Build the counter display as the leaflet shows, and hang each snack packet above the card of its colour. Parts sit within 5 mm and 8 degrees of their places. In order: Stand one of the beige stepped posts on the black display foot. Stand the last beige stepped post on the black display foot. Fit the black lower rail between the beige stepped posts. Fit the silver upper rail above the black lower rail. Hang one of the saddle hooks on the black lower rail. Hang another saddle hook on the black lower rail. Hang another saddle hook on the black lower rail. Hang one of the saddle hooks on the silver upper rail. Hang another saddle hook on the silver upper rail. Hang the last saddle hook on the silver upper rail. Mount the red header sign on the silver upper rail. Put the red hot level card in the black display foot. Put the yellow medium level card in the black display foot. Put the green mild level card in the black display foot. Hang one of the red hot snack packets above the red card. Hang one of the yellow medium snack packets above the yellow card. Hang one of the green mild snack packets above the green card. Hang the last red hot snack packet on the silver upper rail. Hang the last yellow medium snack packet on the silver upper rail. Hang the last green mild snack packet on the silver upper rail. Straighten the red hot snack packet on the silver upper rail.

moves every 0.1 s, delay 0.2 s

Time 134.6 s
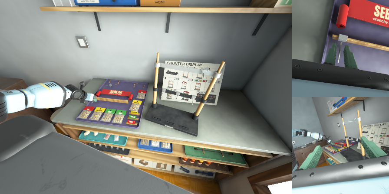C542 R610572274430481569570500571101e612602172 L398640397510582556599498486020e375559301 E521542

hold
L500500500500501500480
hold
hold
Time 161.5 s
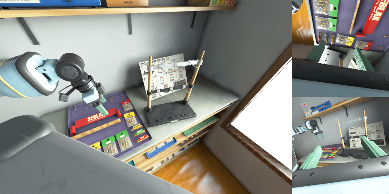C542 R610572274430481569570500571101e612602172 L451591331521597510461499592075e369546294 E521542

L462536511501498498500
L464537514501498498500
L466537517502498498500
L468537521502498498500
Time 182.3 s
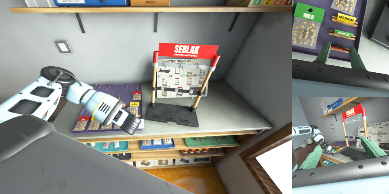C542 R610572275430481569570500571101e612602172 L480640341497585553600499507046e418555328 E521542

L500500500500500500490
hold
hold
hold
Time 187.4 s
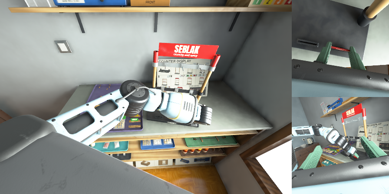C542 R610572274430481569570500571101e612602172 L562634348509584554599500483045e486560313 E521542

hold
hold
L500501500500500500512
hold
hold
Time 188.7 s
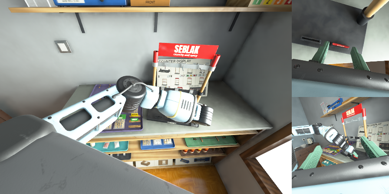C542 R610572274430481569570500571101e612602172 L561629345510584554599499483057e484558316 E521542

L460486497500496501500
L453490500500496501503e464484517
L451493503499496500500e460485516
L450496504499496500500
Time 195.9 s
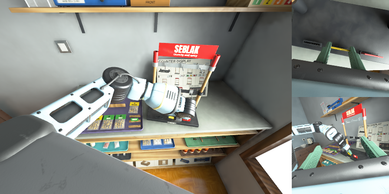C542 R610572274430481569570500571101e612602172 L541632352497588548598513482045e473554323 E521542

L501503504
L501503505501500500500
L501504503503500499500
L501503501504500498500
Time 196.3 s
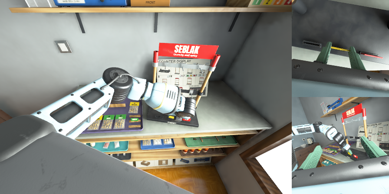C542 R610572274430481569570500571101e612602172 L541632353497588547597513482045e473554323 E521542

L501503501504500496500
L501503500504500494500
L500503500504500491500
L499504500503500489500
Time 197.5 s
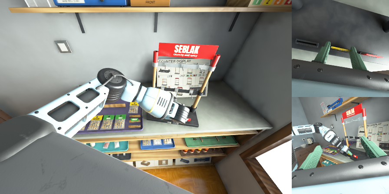C542 R610572274430481569570500571101e612602172 L540635352511583555598499483050e466556325 E521542

L500498498
L500495496
L499490494
L497484491
L491481488500499500500e493483503
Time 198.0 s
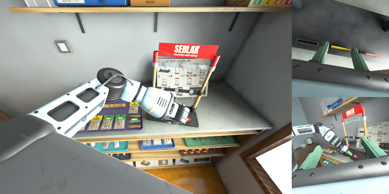C542 R610572274430481569570500571101e612602172 L540635351511583555598498483057e466555325 E521542

L483480487500497500500
L471482488499496501503
L461486489499495501500
L454490493500495500500
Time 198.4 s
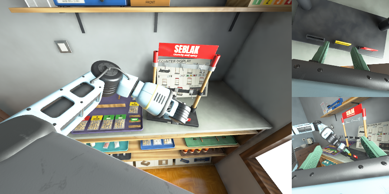C542 R610572274430480569570500571101e611602172 L536626346510583555599498485057e463549327 E521542

L450494495500495500500
L449498497499495500500
L449501499499496501500e458493502
L449504501499496501503e458495499
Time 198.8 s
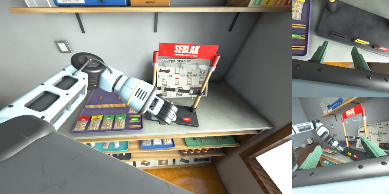C542 R610572274430481569570500571101e612602172 L517622342506583555600498492060e447544330 E521542

L450505502499495500500e456499497
L451509504499495500500e458502495
L455513506500495501500
L464512507500495501500
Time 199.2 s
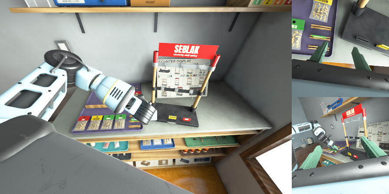C542 R610572274430480569570500571101e611602172 L495623343503584554600498498063e428542329 E521542

L476511506
L487508504500498500500
L494504502
hold
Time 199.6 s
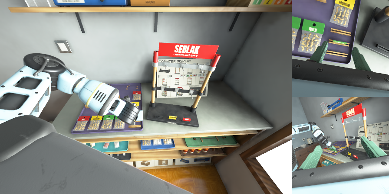C542 R610572274430481569570500571101e612602172 L480627345499584554600498505063e415544327 E521542

hold
L499503500500499501500
L498507501e499509500
L498512502500498501500e497517499
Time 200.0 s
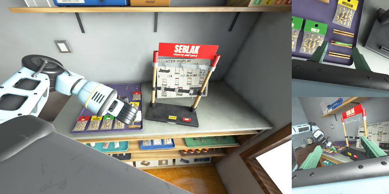C542 R610572274430481569570500571101e611602172 L478629345498584554600498506063e413545326 E521542

L497515504
L498515506
L499514506
L499511506
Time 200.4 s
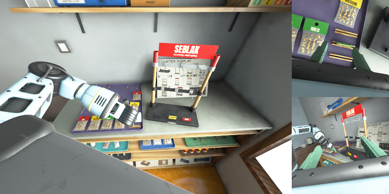C542 R610572275430481569570500571101e612602172 L477634347496584554600500508063e413550327 E521542

L499509505
L498511503
L498512502498500501460
L498511501498500502460
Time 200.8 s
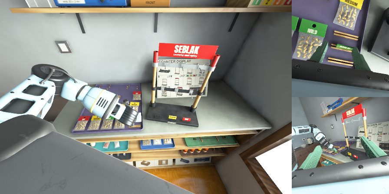C542 R610572275430480569570500571101e612603173 L477637350497583555600498508063e414552327 E521542

L496511501498499503460
L493511501497499503460
L494511501497499502463
hold
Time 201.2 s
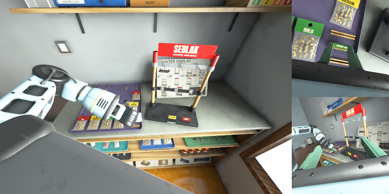C542 R610573275430480569570501571101e611603173 L477637350498583556600498508033e413553327 E521542

hold
hold
hold
hold
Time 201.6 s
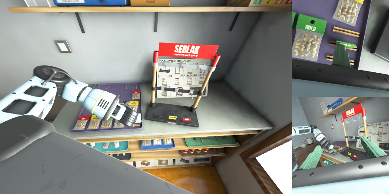C542 R610572274430481569570500571101e612602172 L476640350496584554600499508000e414554326 E521542

hold
hold
L500500499
hold
hold
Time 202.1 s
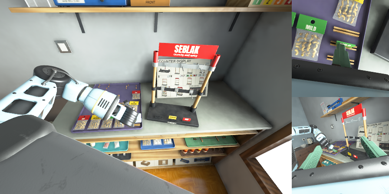C542 R610572274430481569570500571101e612602172 L476640350496584554600499509000e414554326 E521542

L500500500500500500540
L500500500500500500540
L500500500500500500540
L500501500500500500540
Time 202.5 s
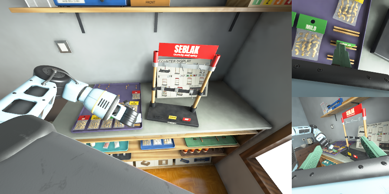C542 R610572274430481569570500571101e612602172 L476640350496584554600499509006e414554327 E521542

L500501500500500500527
hold
hold
hold
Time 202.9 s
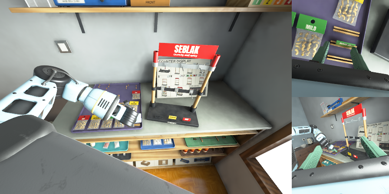C542 R610572274430481569570500571101e612602172 L476640350496584554600499509057e414554327 E521542

L500496498
L500488494
L501482492
L501481491
L500482491
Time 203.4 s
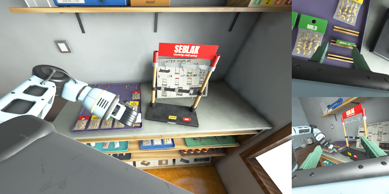C542 R610572274430481569570500571101e612602172 L476639349496584554600499509062e413553326 E521542

L501481492
L501486493
L500493497
hold
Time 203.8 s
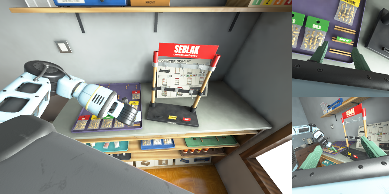C542 R610572274430481569570500571101e612602172 L477629345496584554600499508062e412549326 E521542

hold
hold
hold
L501503502
L503505505500501500500
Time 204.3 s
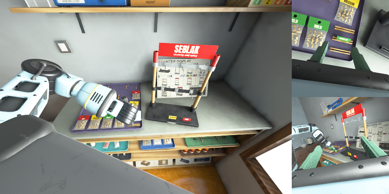C542 R610572274430481569570500571101e612602172 L477627344496584554600499508062e411548326 E521542

L504509510
L504512513500501500500
L503514513500501500500
L502515511500501500500
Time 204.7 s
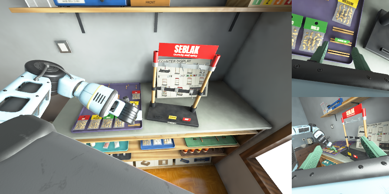C542 R610572275430481569570500571101e612602172 L478630346496584554600499508062e413549326 E521542

L501515508e506505502
L500513507
L500510506
L499508505
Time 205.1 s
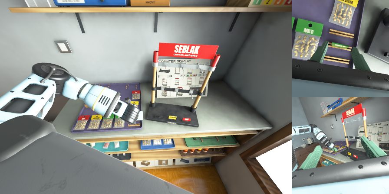C542 R610572274430481569570500571101e612602172 L479637351497584554600500506062e415551327 E521542

L499507504
L500504503
L500502501
hold
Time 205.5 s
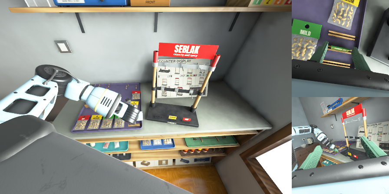C542 R610572274430481569570500571101e612602172 L479640354497584554600499506062e416553327 E521542

L500500500
L500500500500500500460
L500500500500500500460
L500500500500500500460
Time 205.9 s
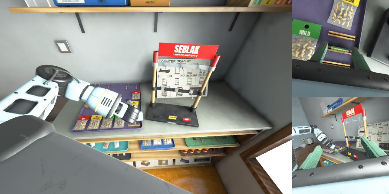C542 R610572274430481569570500571101e612602172 L479640354497584554600499506062e416553327 E521542

L500500500500500500460
L500500500500500500490
L500500500500500500490
L500500500500500500490
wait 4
L500496500
L500490500
L501483500
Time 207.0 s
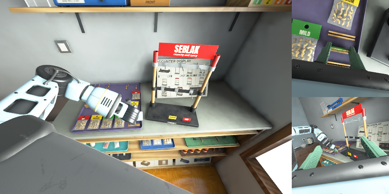C542 R610572274430481569570500571101e611602172 L479640354497584554600499506045e416553327 E521542

L503477501500501501500
L510475501499502502500
L520476501498504502500
L534481502498506503500
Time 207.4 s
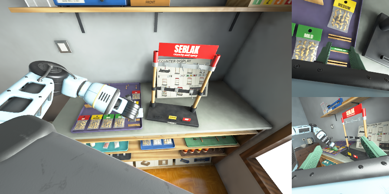C542 R610572274430481569570500571101e612602172 L480632354497584554600500505045e414550327 E521542

L545488502498507504500e542490507
L551496502498507505500
L552501501497508504500
L549509500497508504500
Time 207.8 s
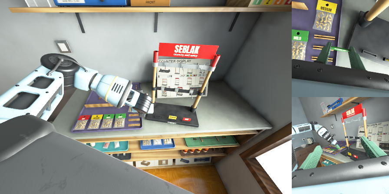C542 R610572275430481569570500571101e612603172 L496625355497586551600506496045e426545329 E521542

L544511501498508503500
L532512499498506503500
L519509499498504502500
L509505500499503501500
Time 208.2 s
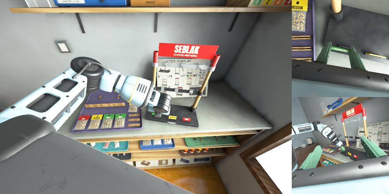C542 R610572275430481569570500571101e612602172 L516629356497588548598512484045e447548330 E521542

hold
hold
hold
L500502500499499500500
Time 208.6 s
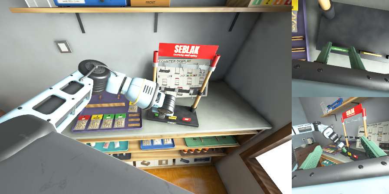C542 R610572275430481569570500571101e612602172 L520630356497588547597513481045e452550329 E521542

L501503499
L501504499
L500504500
L500503500499500500500
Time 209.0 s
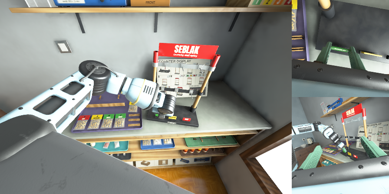C542 R610572275430481569570500571101e612602172 L520631355497589546597513482045e452550329 E521542

L500501500
L500500502
L500501503
L500501503
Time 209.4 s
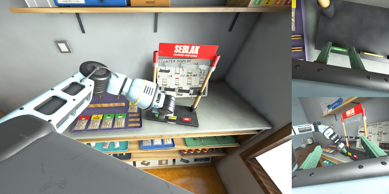C542 R610572275430481569570500571101e612602172 L520632355497589545597513481045e453551329 E521542

L501500502501500500500
L501500500502500500500
L501502498504500499500
L501502498504500496500
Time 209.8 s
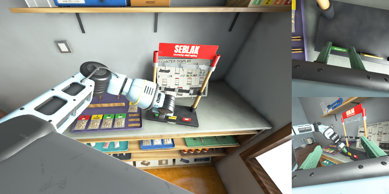C542 R610572275430481569570500571101e612602172 L520633357497589546597513482045e453551329 E521542

L501502498503500494500e494499502
L499504497502500491500
L498505497502500490500
L498506497500500493500
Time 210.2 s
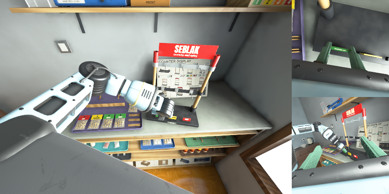C542 R610572274430481569570500571101e612602172 L520633356503586551598507483045e452551329 E521542

L498507498499500498500
L499507498
hold
hold
